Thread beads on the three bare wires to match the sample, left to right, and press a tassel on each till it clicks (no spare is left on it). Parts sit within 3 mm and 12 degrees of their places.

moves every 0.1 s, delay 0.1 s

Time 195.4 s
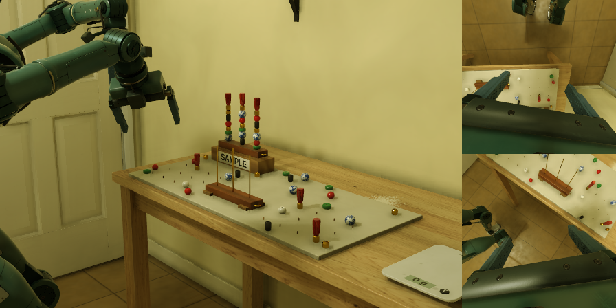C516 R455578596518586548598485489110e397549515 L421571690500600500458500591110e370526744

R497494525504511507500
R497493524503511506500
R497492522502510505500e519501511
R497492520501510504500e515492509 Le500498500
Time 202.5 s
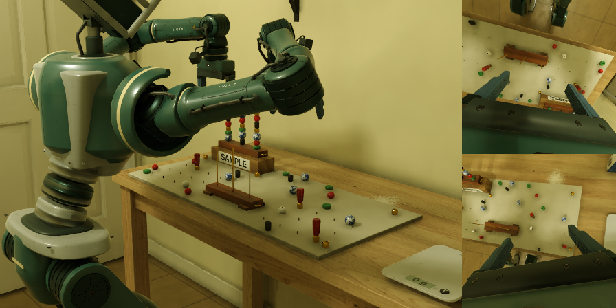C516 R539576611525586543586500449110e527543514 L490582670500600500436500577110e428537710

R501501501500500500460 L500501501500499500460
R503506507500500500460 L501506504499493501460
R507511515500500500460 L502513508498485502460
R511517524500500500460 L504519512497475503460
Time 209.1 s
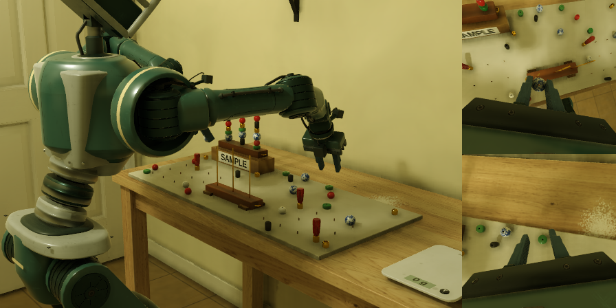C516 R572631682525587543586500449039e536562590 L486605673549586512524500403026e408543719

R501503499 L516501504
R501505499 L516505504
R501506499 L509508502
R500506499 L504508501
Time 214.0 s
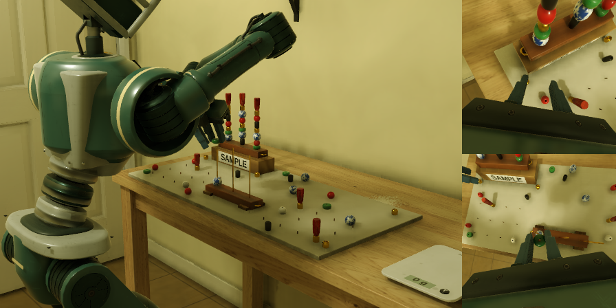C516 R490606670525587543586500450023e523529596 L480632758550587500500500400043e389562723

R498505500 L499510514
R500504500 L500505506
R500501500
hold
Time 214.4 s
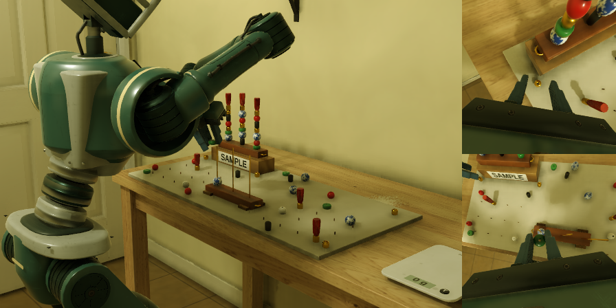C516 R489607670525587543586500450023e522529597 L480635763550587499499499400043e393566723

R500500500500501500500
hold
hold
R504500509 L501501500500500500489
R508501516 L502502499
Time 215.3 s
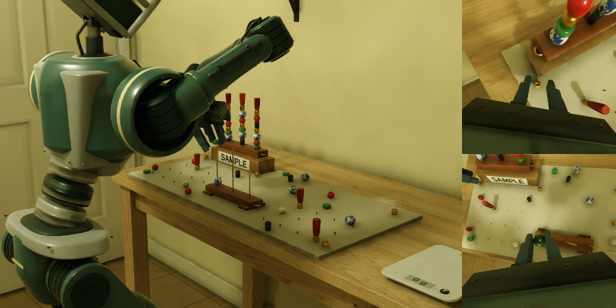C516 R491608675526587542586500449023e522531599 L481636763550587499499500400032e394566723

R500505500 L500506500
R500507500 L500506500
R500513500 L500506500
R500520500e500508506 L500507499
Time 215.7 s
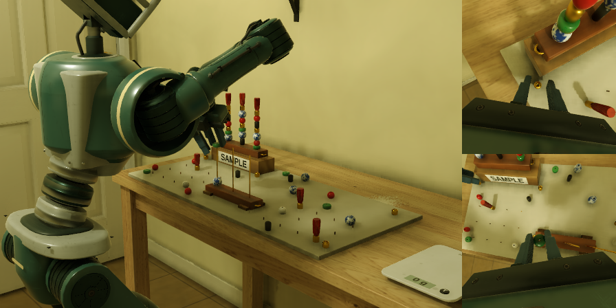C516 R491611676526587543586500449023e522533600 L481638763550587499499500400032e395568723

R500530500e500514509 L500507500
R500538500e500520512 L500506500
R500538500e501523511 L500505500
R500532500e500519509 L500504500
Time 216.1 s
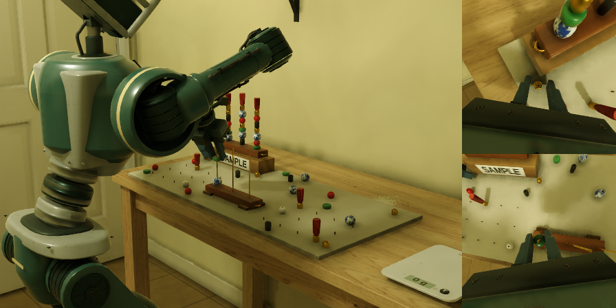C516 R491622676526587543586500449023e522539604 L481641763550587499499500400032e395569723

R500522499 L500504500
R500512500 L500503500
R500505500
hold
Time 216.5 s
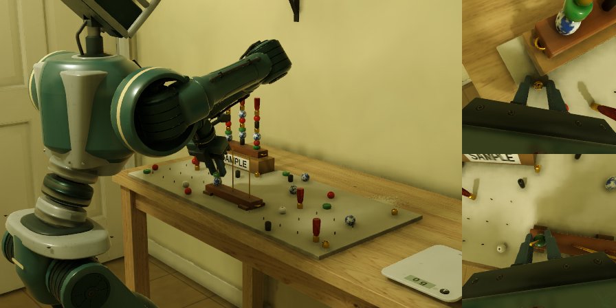C516 R491632676526587543586500449023e522545607 L481643763550587499499500400032e396570723

hold
hold
R500500500500499500516 L500500500500500500479
hold
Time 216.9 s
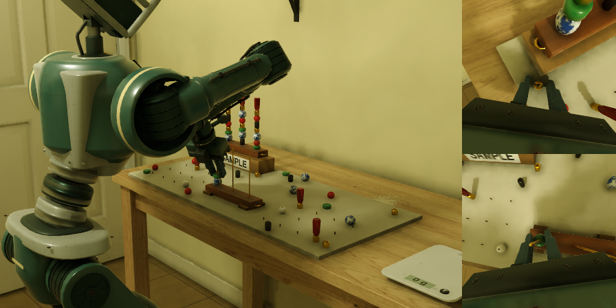C516 R491633676526587543586500449023e522545607 L481643763550587499499500400032e396570723

hold
hold
hold
hold
R500498500
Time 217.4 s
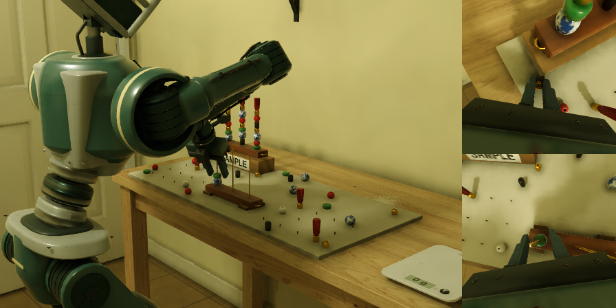C516 R491633676525587543586500449039e522545607 L481643763550587499499500400015e396570723

R499491498 L500494500
R497483496 L499487499
R495474493 L497476496500499500500
R494467491e499476489 L495469490500498500500
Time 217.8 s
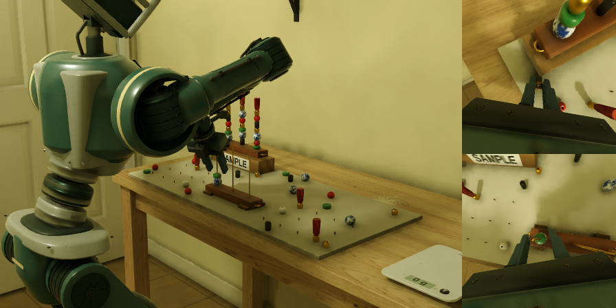C516 R490628675525587543586500449039e522543606 L481639762550587499499500400015e395569723

R495460490e499472485 L495466479500497500500
R499457489500501500500e501472480 L497469468500497500500e478477499
R512460487e508477472 L501474458500497500500
R527467486e514483465 L504478452500496500500
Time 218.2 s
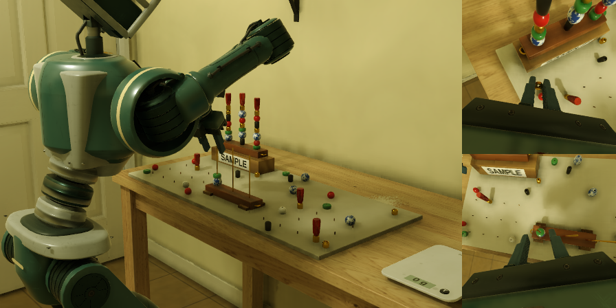C516 R489611670526587543586500449039e522533600 L479626752550586502503500400015e386560723

R542484488e519495463 L506482447500496500500
R551502492 L507485445500496500500
R556516495 L508487444499495500500
R556520497 L508486443499495500500
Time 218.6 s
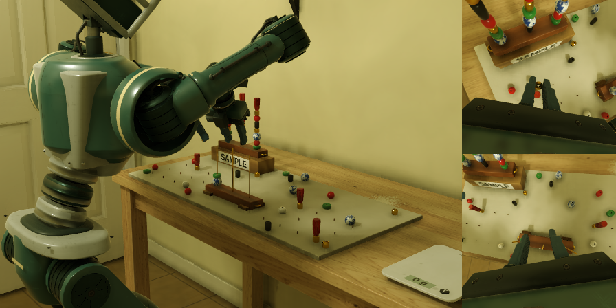C516 R507607666525587543586500449039e530530585 L481619730550586505509501400015e382554722

R555522496 L508486443499495500500
R555522497e513517481 L508486443499495500500
R555522497e510516484 L508486445499495500500
R554521497e509517487 L507486447500495500500
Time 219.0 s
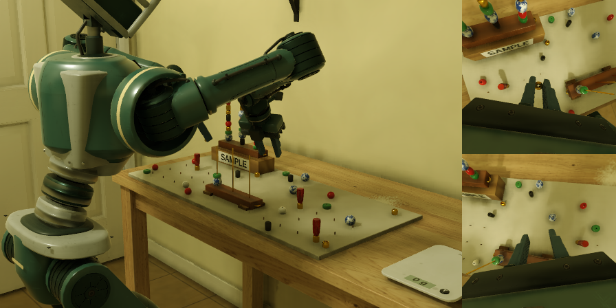C516 R530616665525587543586500449039e537538576 L484614707549587508516500401015e386549721

R552521496e508518489 L506488450500496500500
R551520497 L507488452499496500500
R547520497 L506490457499497500500
R544519498 L505491461499497500500e530485492
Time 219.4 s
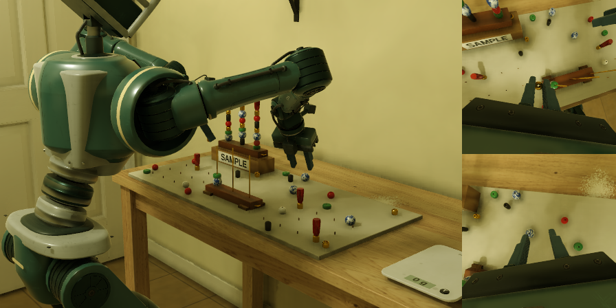C516 R552625663526587543586500449039e540545571 L487608686549587511522500402015e398543720

R538518498 L504492468
R533518498 L503494476500499500500
R525517499 L502500487
R517515499 L501505495
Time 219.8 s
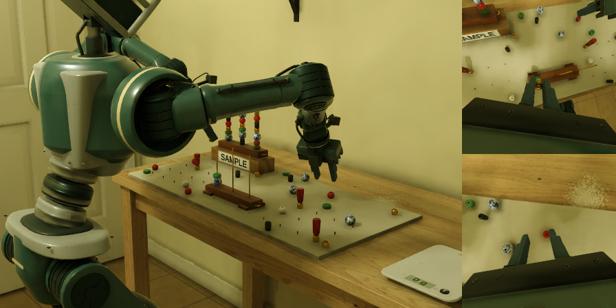C516 R567633662525587543586500449039e541553571 L488606674548587512524500403015e409538717

R508509500 L500505500
hold
hold
hold
hold
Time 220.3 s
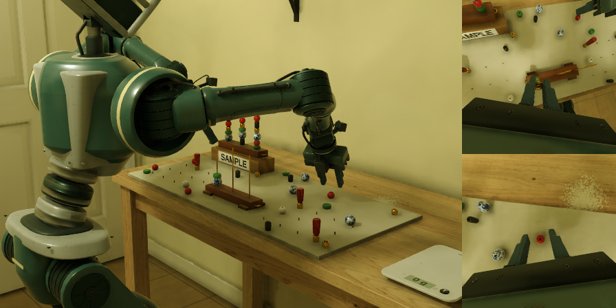C516 R570636662526586543586500449039e542557572 L488607674548587512524500403015e411539717

R500501500 L505501502
R499502500 L509501503
R499504500 L509502502
R499505500 L506502501
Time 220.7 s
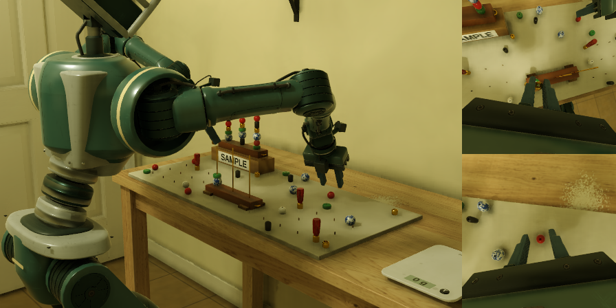C516 R570636662526586543586500449039e542557572 L491608675548587512524500403015e412539717

R500505500 L503503501
R500506500500499500500 L501504500
R500507500 L500505499
R500507500 L500507499
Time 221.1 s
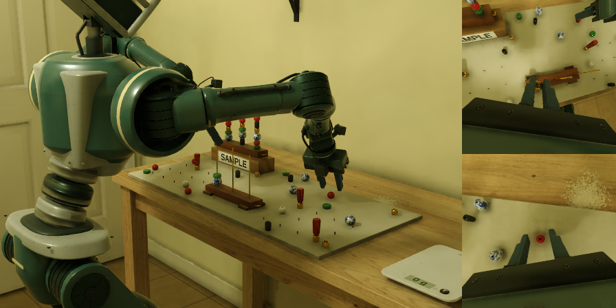C516 R570639662525587543586500449039e542558572 L492609675548587512524500403015e413540717

R500507500 L499512500
R500507500 L499518500e505507501
R500507500 L500527500e508511501
R500506500 L500533500
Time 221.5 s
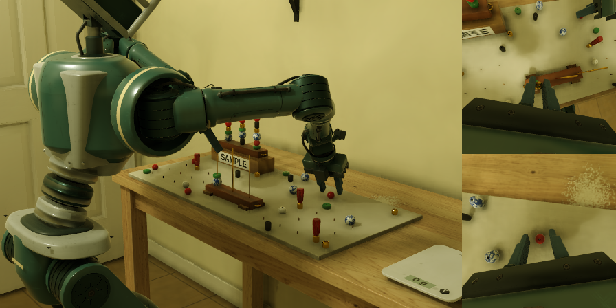C516 R570642662525586543586500449039e542560573 L492615675548587512524500403015e414542717

R500506500 L500533500
R500505500 L500527500
R500504500 L500519500
R500502500 L499511499
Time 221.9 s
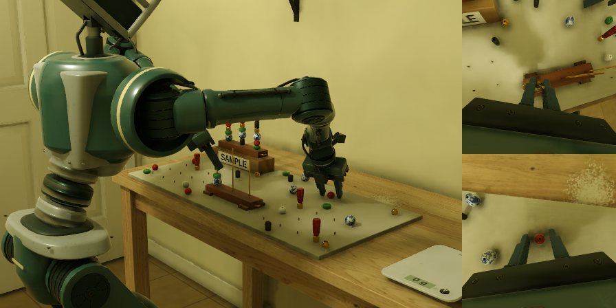C516 R570644662525587543586500449039e542561573 L492627675548587512524500403015e418550718

R500501500 L499505500
hold
L500500500
hold
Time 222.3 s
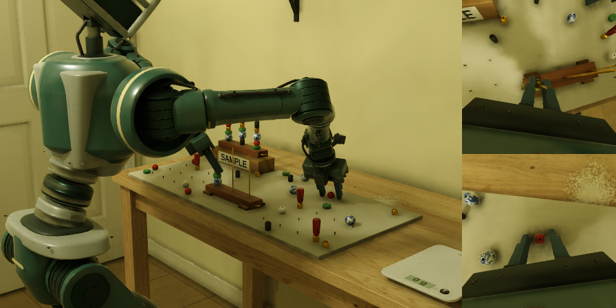C516 R570644662525587543586500449039e542561574 L492629675548587512524500403015e419552718

R500500500500500500477 L500500500500500500516
hold
hold
hold
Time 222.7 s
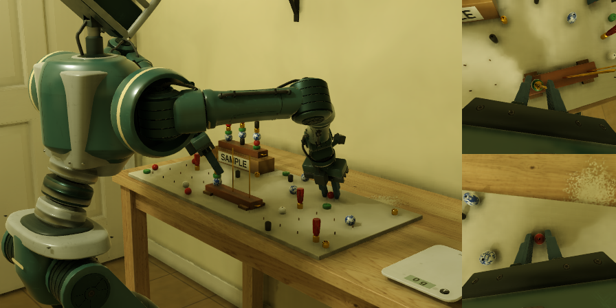C516 R570645662525587543586500449020e542561574 L492629675548587512524500403031e419552718

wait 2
R500499500500500500496 L501499500
R500494500e500494502 L505491502500501500500
R498487500 L511482505500503500500
R490478501 L524478511500505500500
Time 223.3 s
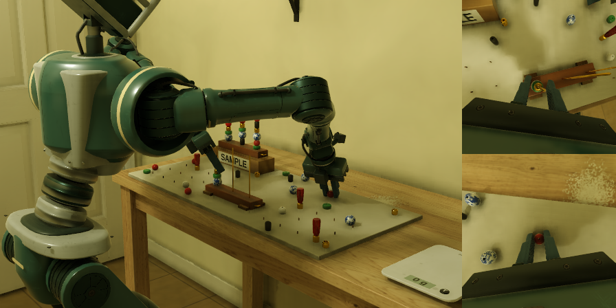C516 R570643662525586543586500449019e542561574 L493627676548587512523500403031e419551718

R480475502 L536482516500508500500e506487494
R469473504500499500500 L546491520500510500500e515494492
R460476505 L550502523500512500500e519504493
R453477506500499500500e495477505 L551509524500512500500e524513493
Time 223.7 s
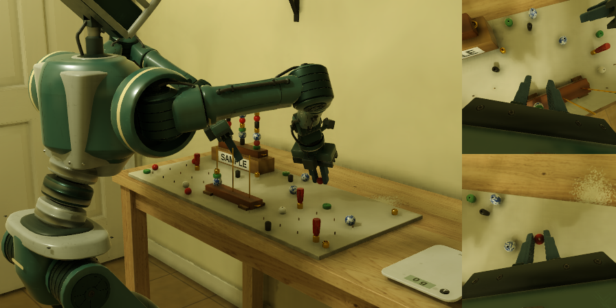C516 R560633663525586544587500450019e541554572 L509621682549587506512500401031e421546716

R449480506499498500500e494479508 L550514523500512500500e526519491
R447481506e493481511 L545514520500511499500
R445481506500498501500e493484512 L540513518500510499500
R444480507500498501500e491484516 L534511516500508499500
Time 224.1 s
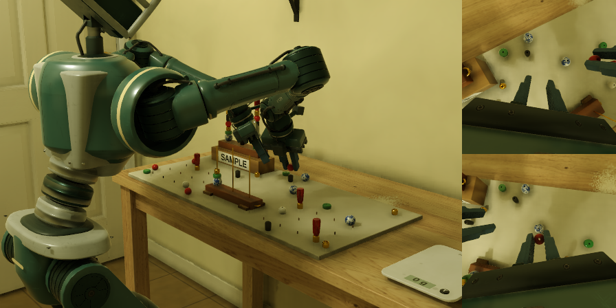C516 R539624666525587544588500452019e539545574 L529626691550587497495500400031e432553712

R445481506500498500500e490484517 L529511513500507500500
R446481506500498500500e488484520 L523510511500505500500
R448481506500498500500e486485522 L519509509500504500500
R450482506e485486522 L515508507501503500500
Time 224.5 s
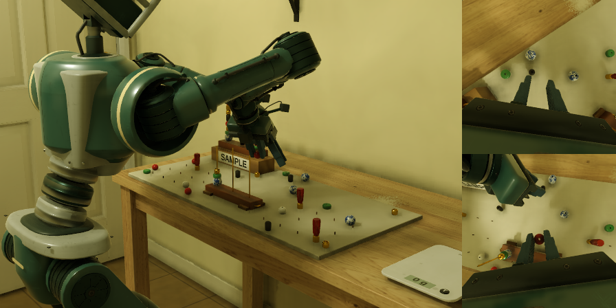C516 R514615668523586545589500454019e534537584 L541630697549587492485499401031e442564706

R452483506500498501500e484487522 L512508505501502500500
R457485505 L509507504500501500500
R462486505500499500500 L506506504500501500500
R469490504 L504506502
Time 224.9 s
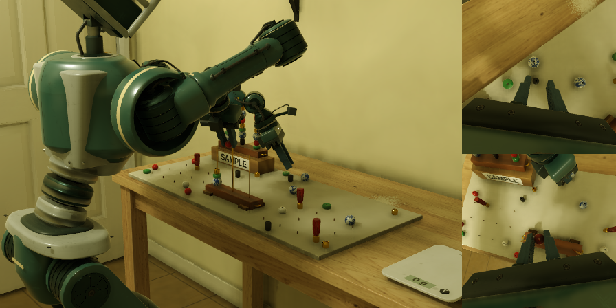C516 R497609670522587545590500456019e529533590 L545632699549587491483500401031e445567704

R476492503500499500500 L503505501500501499500
R486499501 L502503501
R495504500 L501502501
R500505500
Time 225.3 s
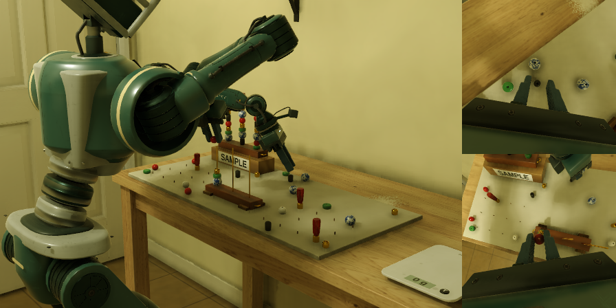C516 R489607671522587545590500457019e524530595 L546634699549586491482500402031e446569702

hold
hold
hold
R503500506 L500501500
R505501511 L501503500
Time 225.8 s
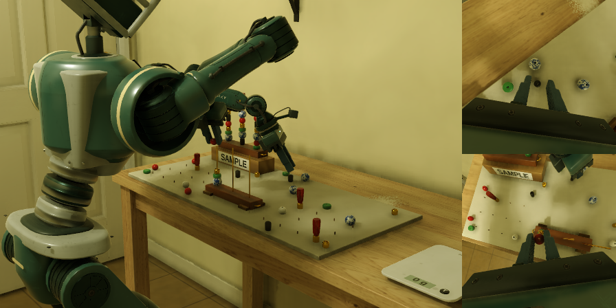C516 R489608671521587545590500457019e524531596 L546634699550586491482500402031e446569702

R505503511 L501504500
R503504506 L501505499
R501504503 L501505499
R500504501 L500506499
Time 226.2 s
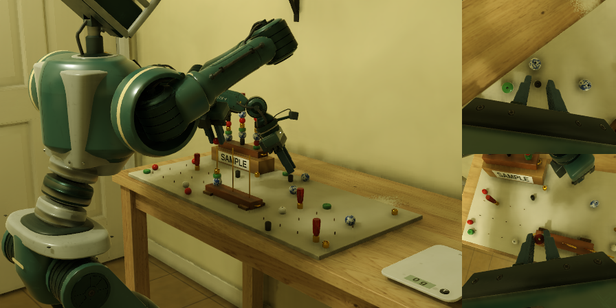C516 R491609675522587545590500457019e524533597 L546636699550586491482500402031e447570702

R500505500 L500506500
R500507500 L500507500
R500510500e498502504 L500507500
R500514500 L500507500
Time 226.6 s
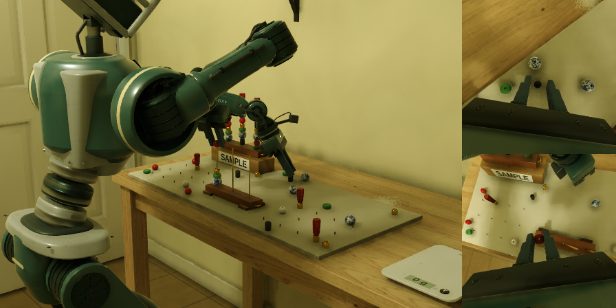C516 R491611675522587545590500457019e524534598 L546638699549586491482500402031e447572701

R500521500 L500507501
R500527500 L500507500
R500527500 L500506500
R500522500 L500505500
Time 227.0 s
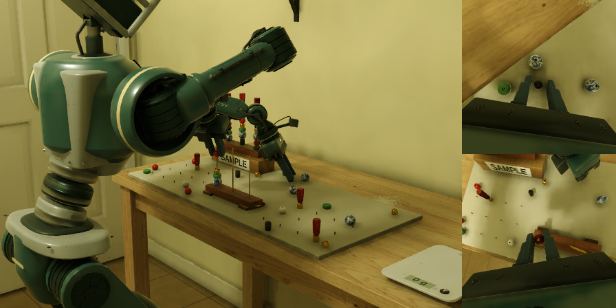C516 R491619675522587545590500457019e524538601 L547641699550586491482500402031e447574701

R500515500 L500504500
R500508500
R500504499 L500501500
hold
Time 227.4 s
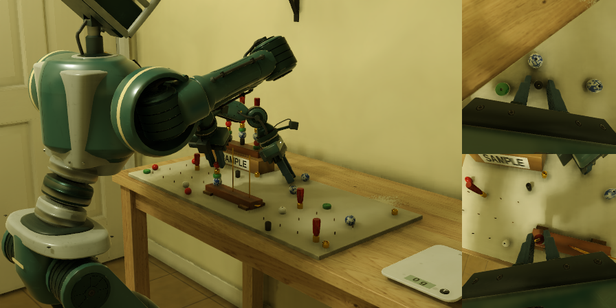C516 R491626675522587545590500457019e525542603 L547643699550586491482500402031e448575700

R500500500
hold
hold
hold
R500500500500500500516 L500501500500500500480
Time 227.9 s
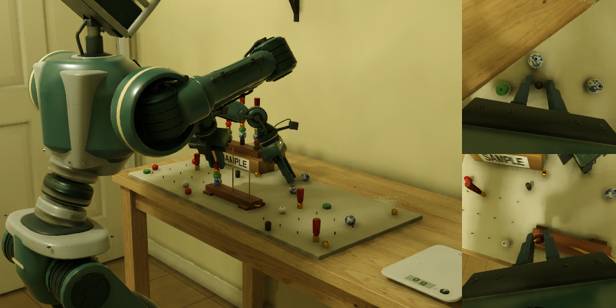C516 R491626675522587545590500457019e525543603 L547643699550586491482500402031e448575700

hold
hold
hold
hold
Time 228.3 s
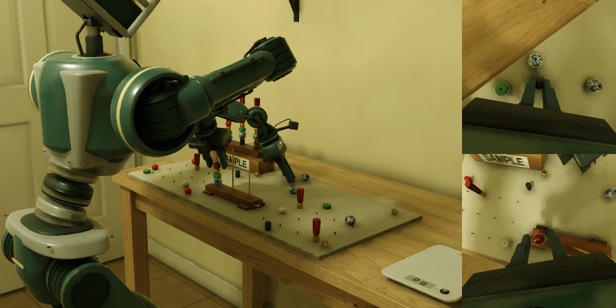C516 R491626675522587545590500457035e525543603 L547643699550586491482500402015e448575700

hold
R501494500 L500498500500500500496
R501485500e498487496 L500493500
R502473499 L499485500
R503463499500501500500 L498480499500499500500
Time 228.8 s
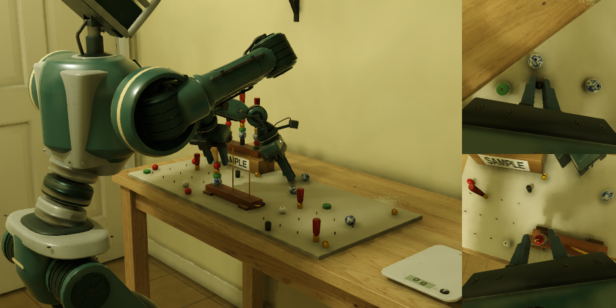C516 R491622675522587545590500457035e525541602 L547641699550586491482500402015e448574700

R510457496 L496477498500497500500
R518455493 L492476496500497501500
R530461488500501500500 L487475495500496500500
R542473484e515489460 L482476492500495500500
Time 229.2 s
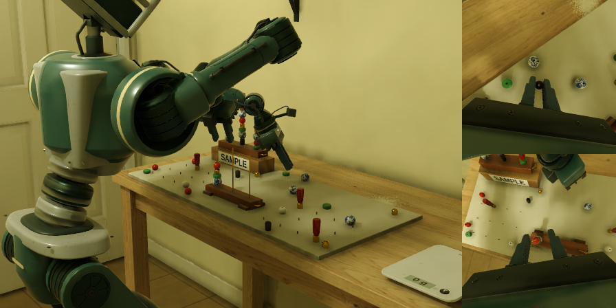C516 R497604673522586545590500456035e526532594 L544632698549587493485500401015e445567704

R550488481 L477479490500495500500
R554501480500501500500 L474481488500495500500
R554511479 L471483488500494501500
R553516479500502500500 L470485487500493501500
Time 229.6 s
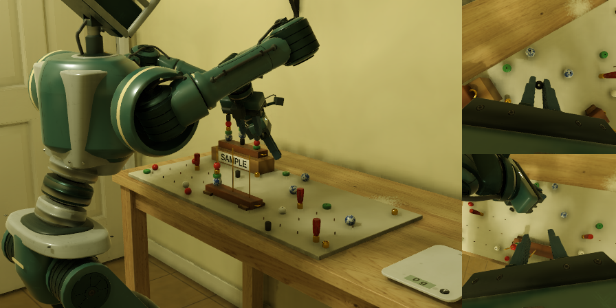C516 R520601664522587545589500455035e535533573 L532622693550586497494500400015e435554711

R553518479e512517468 L468486486499493500500
R553519479e509516471 L467487486499493500500
R553519480499501500500e507515473 L467487486500493501500e482478504
R552519479 L468488486500493501500
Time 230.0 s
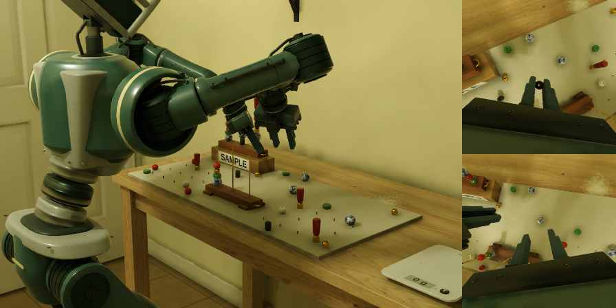C516 R539608656523587544589500453035e539538563 L520617688551586501504500400015e428548713

R553518479500502500500 L469488486500493500500
R553518479 L469488487500493500500
R553518480 L470488487500494501500
R553519480500501499500 L471488487500494501500
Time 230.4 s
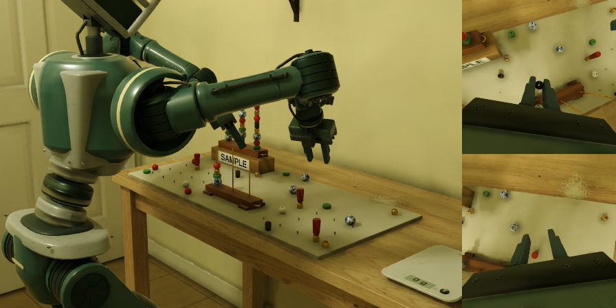C516 R561616648523587544588501452035e541545553 L507613682550586507513500401015e420541715

R553519480e502514493 L472489488500495500500e486488500
R552518480500501500500 L474490489500495500500
R551518480500501500500 L476491490500496500500
R550519480 L479492490500497501500
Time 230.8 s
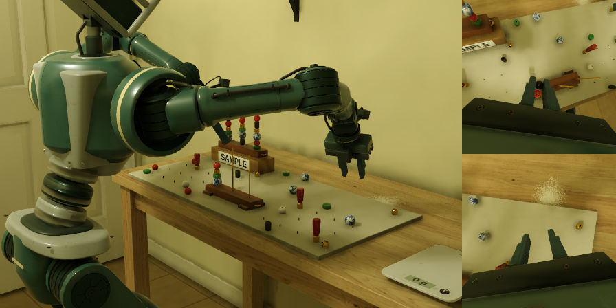C516 R583624639524587543587501451035e542552550 L496608677549586511521500402015e414536715

R547519482500501499500 L482493492500497501500
R542519485 L486494494
R533517488 L491498496500499500500
R522515492 L496504498
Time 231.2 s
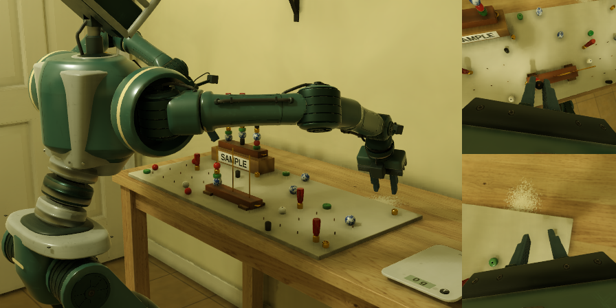C516 R602632632525587543586500450035e543561552 L489605674548587512524500403015e410534715

R513511495 L499506499
R505506498500501500500
R501501500
hold
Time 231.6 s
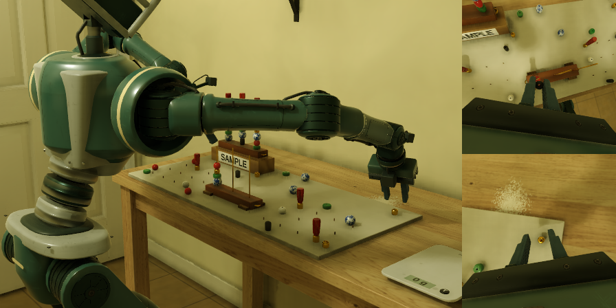C516 R606636630525587543586501449035e543565554 L488607674548587512524500403015e411535716

hold
R500501500 L505500502e503497498
R500502499 L510501503
R500505499 L509502503
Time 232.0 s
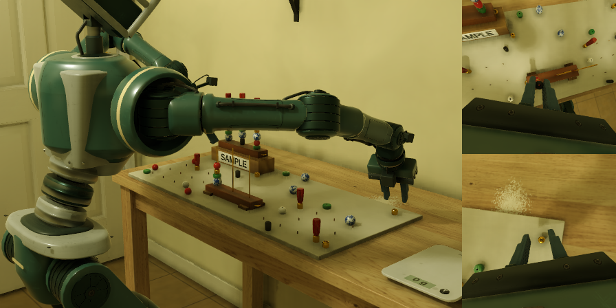C516 R606636630525587543586500449035e543565554 L489607674549587512524500403015e411534715

R500506499 L505503501
R500506500 L502503501
R500506500 L501504500
R500508500 L500505500
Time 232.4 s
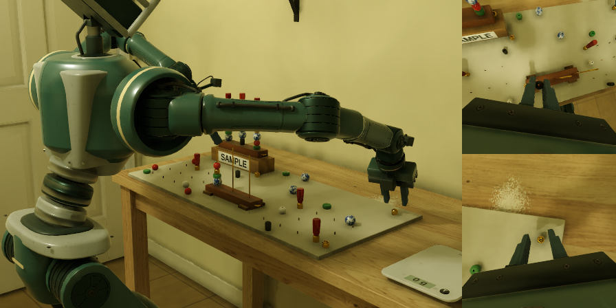C516 R606638630525587543586500449035e543566555 L491608675548587512524500403015e413535715

R500508500 L500507500
R500508500 L500512500
R500507500 L500517500
R500507500 L500521499
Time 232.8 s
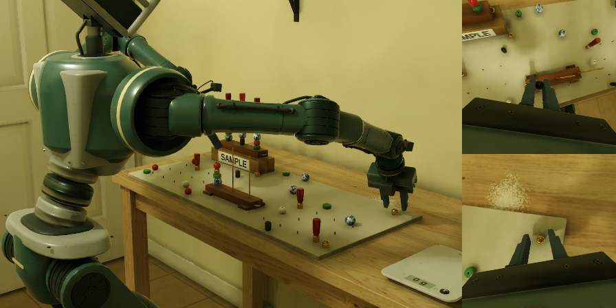C516 R606642630525587543586500449035e543568555 L492612675548587513524500403015e414537715

R500506500 L499522499e508511501
R500505500 L499518500e505507501
R500503500 L500510500
L500505500
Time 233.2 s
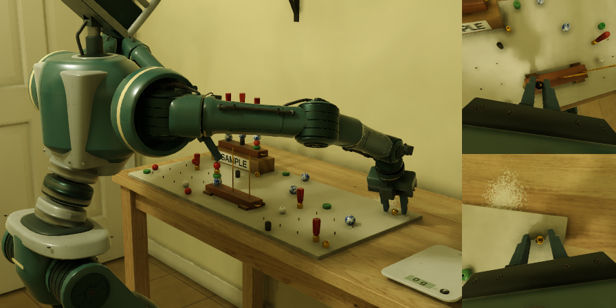C516 R606644630525587543586500449035e543570556 L491620675548587513524500403015e417541716

hold
hold
hold
R500500500500500500475 L500499500499500500516
hold
